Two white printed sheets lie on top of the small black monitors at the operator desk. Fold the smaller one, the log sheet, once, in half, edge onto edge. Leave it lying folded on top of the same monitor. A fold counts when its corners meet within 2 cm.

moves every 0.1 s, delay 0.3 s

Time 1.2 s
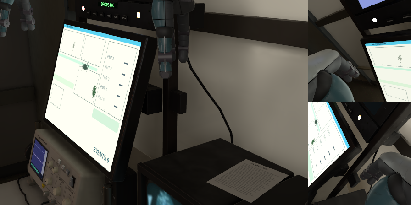C518 R506536420499600500518500598119t521486652i530630654m506630655e484435292 L403530509500600500482500402119t521513652i530370654m506370654e309433421

hold
R506505500500502500500t500503501i500497501m500496500
R515513499500506500500t500507501i500493501m500493500
R524522499500511500500t500510501i500490501m500490500
R532528499500514500500t500511500i500490500m500489500
R536531499500516500500t500510500i500490500m500489500e488482543
R537532499500516499500t500510500i500490500m500489500e486482552
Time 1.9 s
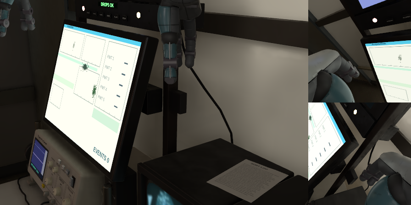C518 R512541420499600500527500596109t522494653i530622655m506623654e484433297 L402530509500600500482500402119t521513652i530370654m506370654e309433421

R537532498500516499500t500510500i500490500m500489500e486485559
R537533498500516499500t500511500i500490500m500489500e487490563
R537535499500516499500t500504500i500499500m500499500
R537538498500516499500t500513500i500494500m500497500
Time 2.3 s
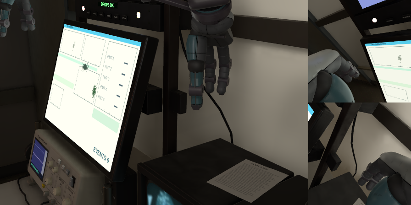C518 R528555419498600500548501588082t522506653i530609655m506609654e480427316 L403530509500600500482500402119t521513652i530370654m506370654e309433421

R534541499500515499500t500501500i500499500m500498500
R530544499500513499500t500502500i500496500m500495500
R520541499501509499500t500506500i500495500
R509534499t501516498i500490499m500495499
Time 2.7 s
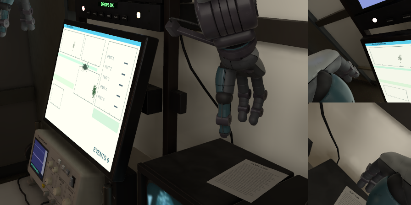C518 R543570418498600500567501574066t522517653i530602655m506604655e478430342 L403530509500600500482500402119t521513652i530370654m506370654e309433421

R501522500500501499500t500501500i500499500m500499500
Rt500493500i500503500m500501500
R499501500
hold
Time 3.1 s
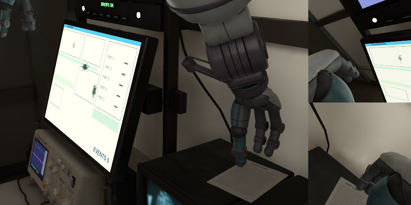C518 R548585417499600500573501569051t522526652i530595654m506599654e478438359 L403530509500600500482500402119t521513652i530370654m506370654e309433421

Ri500501500
R501502500e502501498
R501504501
R501505501
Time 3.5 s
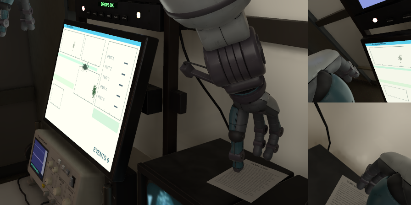C518 R548585417499600500573500569064t522516653i530600655m506601654e478438360 L402530509500600500482500402119t521513652i530370654m506370654e309433421

R501505502
R502505502501501500500
R502506501
R502506501
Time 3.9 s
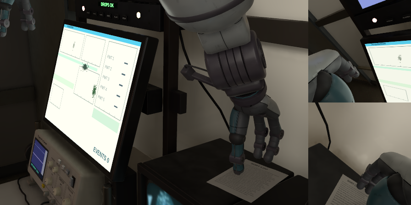C518 R549587418499600500573500569065t522516653i530600655m506601654e479439361 L403530509500600500482500402119t521513652i530370654m506370654e309433421

R501506501
R501505501
R500505500
R500506500
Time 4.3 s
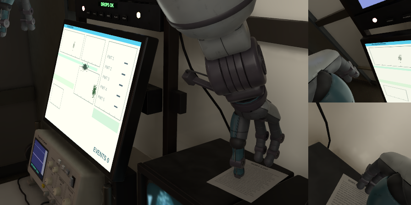C518 R549589418499600501573500568065t522516653i530600655m506601654e479441363 L403530509500600500482500402119t521513652i530370654m506370654e309433421

R500506500
R500506500
R500506500
R500506500
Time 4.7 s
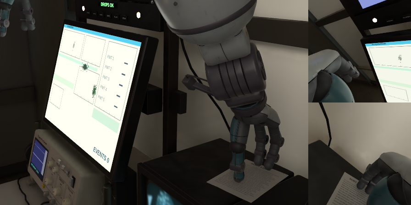C518 R549592418499600501573500568065t522516653i530600655m506601654e480443365 L402530509500600500482500402119t521513652i530370654m506370654e309433421

R500506500
R500506500
R500500500
hold
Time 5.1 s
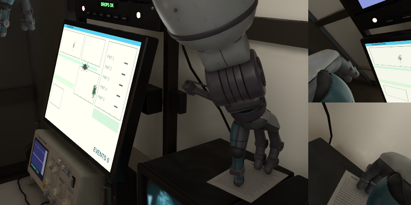C518 R550594419500600501573500568065t522515653i530600655m506601654e480445366 L402530509500600500482500402119t521513652i530370654m506370654e309433421

hold
hold
hold
hold
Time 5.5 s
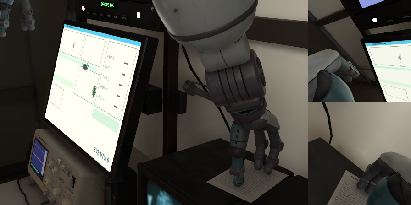C518 R550594419499600501573500568065t522515653i530600655m506601654e480444366 L403530509500600500482500402119t521513652i530370654m506370654e309433421

R496502505
R493503510
R491505512
R493506510 L500501501
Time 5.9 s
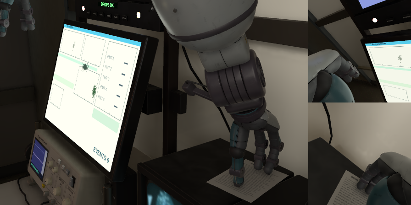C518 R549594419500600501573500568065t521515653i530600655m506601654e479445367 L402530509500600500482500402119t521513652i530370654m506370654e309433421

R495507506
hold
hold
Rt503500501
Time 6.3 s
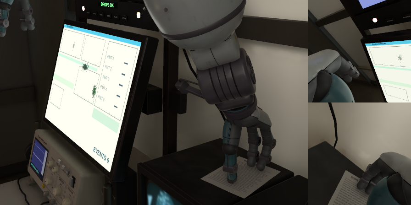C518 R546594423500600501573500568065t519515653i529601655m506601654e477445371 L402530509500600500482500402119t521513652i530370654m506370654e309433421

Rt503503501i501498500m500499501
Rt502506500i501495500m500495500
Rt502509500i500491500m500492500
R500507500t502512500i500489500m500489500
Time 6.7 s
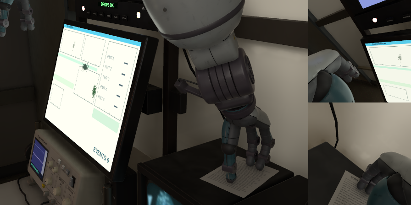C518 R546594423500600501573500568065t519515653i530600655m506601654e477445371 L402530509500600500482500402119t521513652i530370654m506370654e309433421

Rt502502500i500499500m500501500
Rt502506500i500497500m500500499
Rt502509499i500495499m500499499
hold
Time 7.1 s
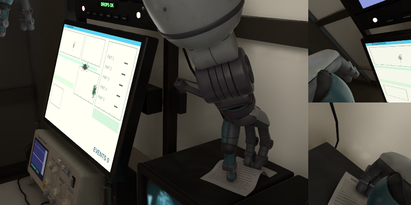C518 R546593423499600501573500568052t520520653i530593655m506592654e477445371 L402530509500600500482500402119t521513652i530370654m506370654e309433421

R501506500
R502499500t501508500i500497500m500498501
R502492500499500500500i500497500
R501491500t501505499i500497500m500497500
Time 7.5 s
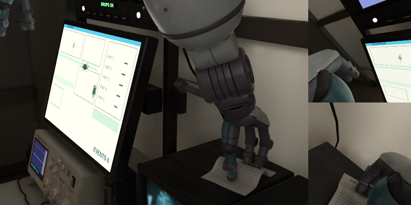C518 R546594423499600500573500568046t521524653i530589654m506591653e477445370 L402530509500600500482500402119t521513652i530370654m506370654e309433421

Rt500505499i500496499m500496499
Ri500496500
R500500500m500497500
hold
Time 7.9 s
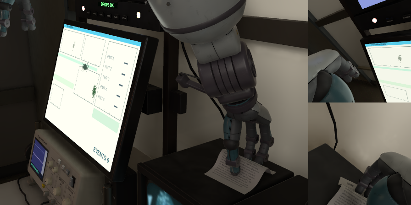C518 R546591423499600500573501568035t522532652i530586654m506588654e477443368 L403530509500600500482500402119t521513652i530370654m506370654e309433421

hold
Rt500499500m500499500
R500501501t500498501
Ri500501500
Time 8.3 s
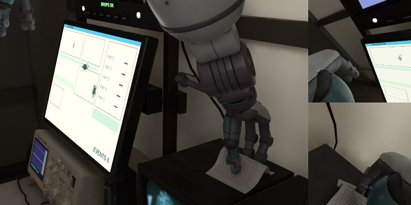C518 R546591423499600500573501568030t522534652i530583654m506586654e477443369 L403530509500600500482500402119t521513652i530370654m506370654e309433421

R500501500t500498501m500500501
hold
hold
Rm500499500
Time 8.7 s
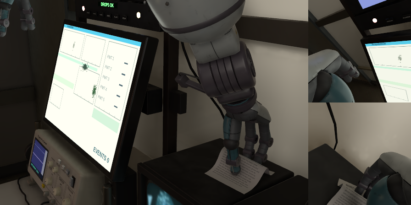C518 R546591423499600500573501568033t521531653i530584654m506585654e477443369 L402530509500600500482500402119t521513652i530370654m506370654e309433421

hold
R500497500t500504499i500498500m500498499
R500492499501500500500t501509498i500494499m500497499
R500487499t501515496i500491498m500495498
R500487499t501513497i500491498m500495499
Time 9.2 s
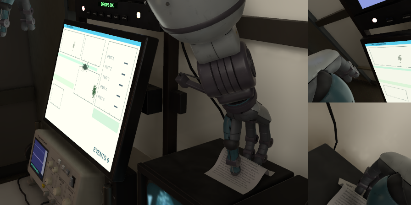C518 R546591423499600500573501568033t521531653i530584654m506584655e477443368 L403530509500600500482500402119t521513652i530370654m506370654e309433421

R500487500t501509498m500496499
R500489500i500496500m500497500
R500491500t500504500i500497500m500497500
R500494500i500497500m500497500
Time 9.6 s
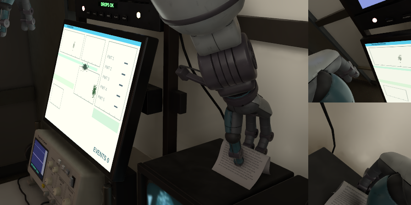C518 R546586423499600501573500568011t523545650i530574652m506579653e476439364 L403530509500600500482500402119t521513652i530370654m506370654e309433421

R500497500t500504500i500497500m500497500
Rt500504499i500496499m500496499
Rt500504499i500496499m500496500
Rt500504499i500496499
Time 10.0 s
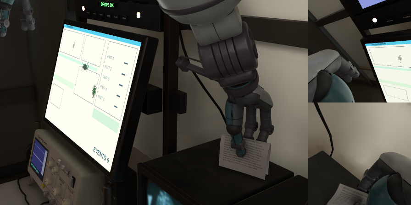C518 R546583423499600500573500568002t523550650i530570652m506575653e476437362 L403530509500600500482500402119t521513652i530370654m506370654e309433421

Rm500498500
Rt500505499i500495499m500498500
hold
R500499500t500506499i499494499m500498500
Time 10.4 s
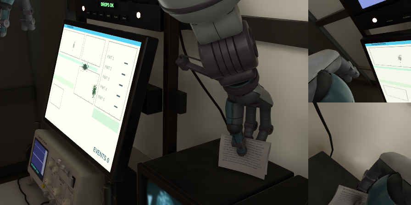C518 R546583423499600500573500568000t523551650i530569652m506572653e476437362 L403530509500600500482500402119t521513652i530370654m506370654e309433421

Ri499494498m500498499
hold
R499500500t500505498i500494498m500498500
Rt500503499i500495499m500499501
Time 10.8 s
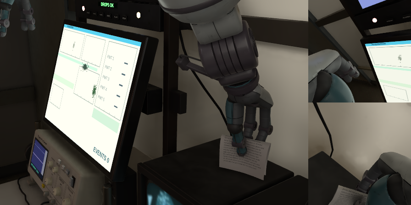C518 R546583423499600500573500568000t523551650i530569653m506570653e476437362 L403530509500600500482500402119t521513652i530370654m506370654e309433421

R500500500t500502500i500496499
Rt500501500
Rt500500501i500498499
R499500499499500500500t500498501i500499500m500501500
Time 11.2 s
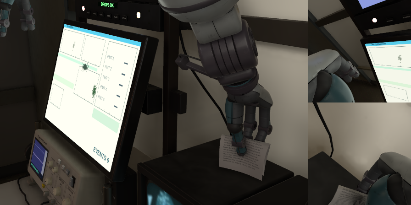C518 R546582423499600500573500568000t522550651i530568654m506569653e476437362 L403530509500600500482500402119t521513652i530370654m506370654e309433421

R494498497495500504500t500497501i500500501
R487497494490500509500m500501501
R485497492488500512500
R485498490488499513500t500499501
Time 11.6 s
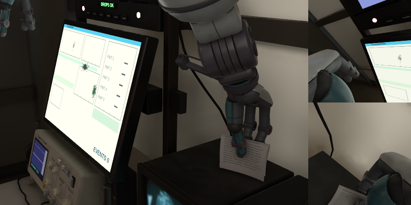C518 R544582422495600496573507568001t522548652i530568654m506570653e477437359 L402530509500600500482500402119t521513652i530370654m506370654e309433421

R485499491488499513500e529520462
R484501493487500513500m500499500
R483503494487500513500
R484505495488499512500
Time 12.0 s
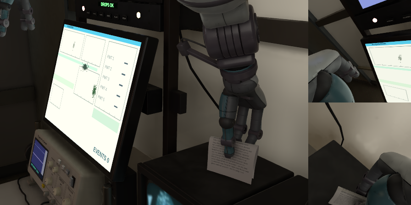C518 R537581418479596480569528566002t522546653i530568654m506570654e489441341 L403530509500600500482500402119t521513652i530370654m506370654e309433421

R493509499490499510500m500499500
R504513505494500507500
R510516509499500502500
R510515510503500497500
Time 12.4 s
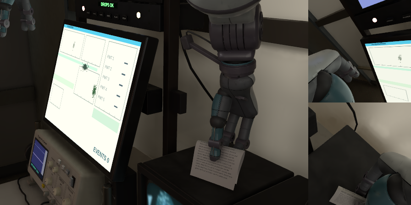C518 R531584416463586464562552559002t522546653i530568654m506569654e495450340 L402530509500600500482500402119t521513652i530370654m506370654e309433421

R508512508507500492500
R505508506511500489500e489485508
R502505503513500487500e482477512
R501503502512500488500e478475518
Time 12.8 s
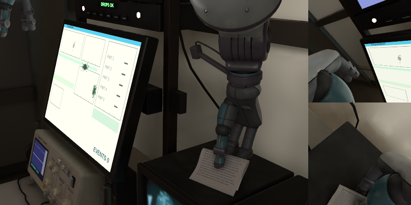C518 R535589419466588467564547561002t522546653i530568654m506568654e497455343 L403530509500600500482500402119t521513652i530370654m506370654e309433421

R500502500508500492500
hold
R501502500
hold
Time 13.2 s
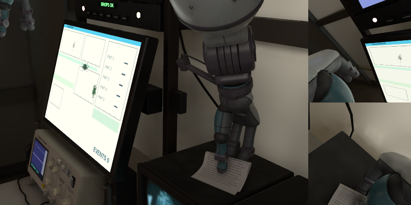C518 R537591421481597482570526567002t522546653i530568654m506568654e490446349 L402530509500600500482500402119t521513652i530370654m506370654e309433421

hold
hold
R501499502505500495500
R503499504509500491500t500494501i500506501m500506501
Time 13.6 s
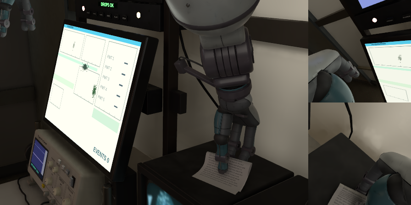C518 R537591421481597482570526567002t522546653i530568654m506568654e489446349 L403530509500600500482500402119t521513652i530370654m506370654e309433421

R501499504509500492500t499483501i500517501m500517501
R500500503506500494500t500477500i500519500m500524500e476493532
R501500502505500495500t500481499i500518499m500518499
R503499502506500495500i500512499m500510499e495499506
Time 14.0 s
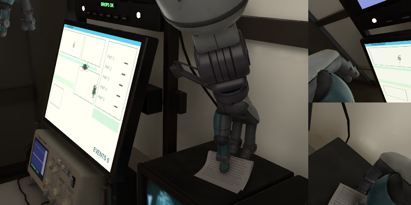C518 R538591422490599491572513569014t522540654i530575655m506575655e481441360 L403530509500600500482500402119t521513652i530370654m506370654e310433421

R503499501505500495500m500504500e505500492
R504499500506500493500t500499500
R503499501508500491500
R501499502508500492500
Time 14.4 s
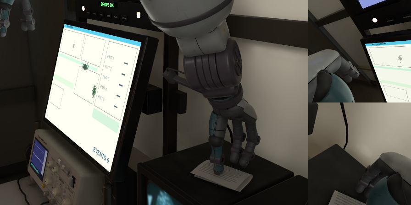C518 R539591424498600499572503569051t521522653i530594654m506594654e478440364 L402530509500600500482500402119t521513652i530370654m506370654e309433421

R501499502505500494500
R501499502503500497500
hold
hold
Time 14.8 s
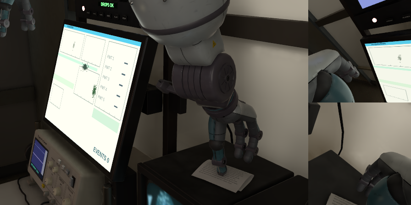C518 R541590425509599508572488569052t521522653i530594654m506594655e476440367 L402530509500600500482500402119t521513652i530370654m506370654e309433421

hold
R499492500e499494493
R501484501e498490488
R507483506e498492491
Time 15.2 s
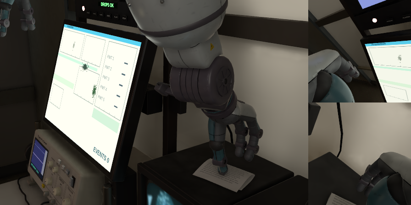C518 R541590425510599510572486568052t521522653i530594654m506594655e476441367 L403530509500600500482500402119t521513652i530370654m506370654e309433421

R512489512e500499499
R515500515e504508506
R515509516e507513508 L501501501
R510514510e507514508
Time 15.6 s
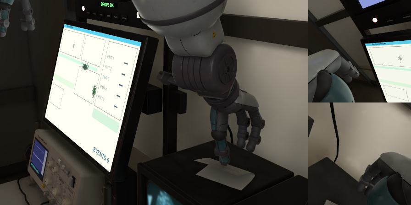C518 R544584428510599510572486568052t521522653i530594654m506594655e476438364 L402529509500600500482500402119t521513652i530370654m506370654e309433421

R504515504e505511507
R500514500e505511507
R499514499e505510506
R499510499e503507504
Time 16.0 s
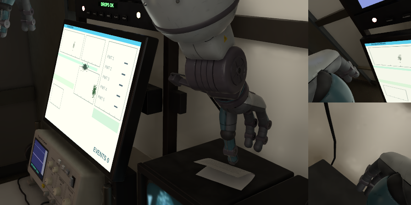C518 R548590432509599509572487569052t521522653i530594654m506594655e478444367 L403530509500600500482500402119t521513652i530370654m506370654e309433421

R500506500e501504503
Re500502502
hold
hold
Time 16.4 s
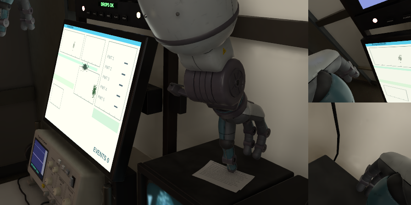C518 R548592431509599509572487569052t521522653i530594654m506594655e480446369 L402530509500600500482500402119t521513652i530370654m506370654e309433421

R501493499501501499500
R500484500
R495482507501500499500
R490488511501499500500
